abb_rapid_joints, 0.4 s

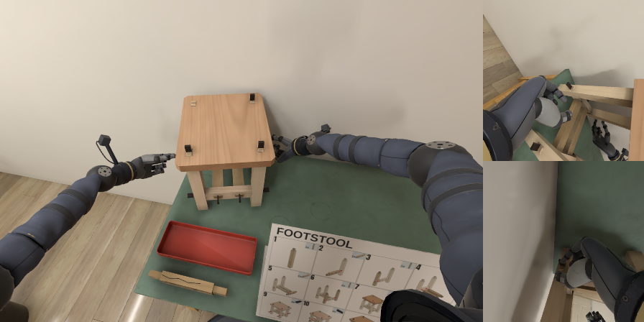R joints 62 40 -99 59 127 -15 129, 703 -245 115, 80 59 -12, -10 -6 -99, 10, tips 15 29 124, 15 65 126, 6 43 74, -10 40 66, -21 39 60. L joints 42 33 -58 63 111 -28 56, 664 117 158, 17 -98 -11, -72 -19 67, 11, tips 15 -28 124, 15 -65 125, 6 -43 74, -10 -40 66, -22 -39 59. Torso joints 780. Base. Head -11 51. Camera 125 -15 746, 62 -13 -77, -20 -98 0
T_ROB_R: MoveAbsJ [62.4,40.1,-98.8,59.4,126.9,-15.2,129.2], vmax, fine, tool0;
T_ROB_R: g_MoveTo 10.2;
T_ROB_R: Set_thumb [15.2,28.7,124.4];
T_ROB_R: Set_index [15.0,64.8,125.7];
T_ROB_R: Set_middle [6.3,43.0,73.8];
T_ROB_R: Set_ring [-9.8,39.9,66.5];
T_ROB_R: Set_little [-21.5,39.2,59.6];
T_ROB_L: MoveAbsJ [41.9,32.8,-57.8,62.6,110.9,-27.6,55.6], vmax, fine, tool0;
T_ROB_L: g_MoveTo 10.6;
T_ROB_L: Set_thumb [15.2,-28.4,124.1];
T_ROB_L: Set_index [15.0,-64.6,125.3];
T_ROB_L: Set_middle [6.4,-43.5,74.2];
T_ROB_L: Set_ring [-9.7,-40.2,65.7];
T_ROB_L: Set_little [-21.6,-39.4,59.3];
Set_torso [780.0];
Set_base [0.0,0.0,0.0];
Set_head [-11.4,50.8];

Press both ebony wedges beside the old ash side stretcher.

T_ROB_R: MoveAbsJ [62.7,38.4,-99.6,57.4,126.6,-13.6,130.9], vmax, fine, tool0;
T_ROB_R: g_MoveTo 10.4;
T_ROB_R: Set_thumb [15.2,28.1,124.4];
T_ROB_R: Set_index [15.5,65.3,125.7];
T_ROB_R: Set_middle [6.1,43.1,74.0];
T_ROB_R: Set_little [-21.3,39.2,59.7];
T_ROB_L: MoveAbsJ [46.5,27.3,-61.7,52.6,111.0,-27.7,72.2], vmax, fine, tool0;
T_ROB_L: Set_index [15.1,-64.8,124.8];
T_ROB_L: Set_middle [6.4,-43.4,74.2];
T_ROB_L: Set_ring [-9.6,-40.2,65.4];
T_ROB_L: Set_little [-21.5,-39.4,59.3];
